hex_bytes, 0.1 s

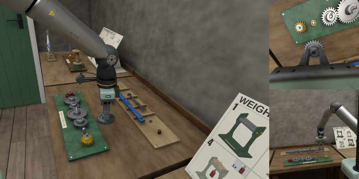R -79 395 584, 0 100 0, -23 0 97, 27. Base. Camera 496, 3 44 90, 100 -7 0

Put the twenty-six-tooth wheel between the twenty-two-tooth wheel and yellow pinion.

92780D8227FA7FD822FD8800800800
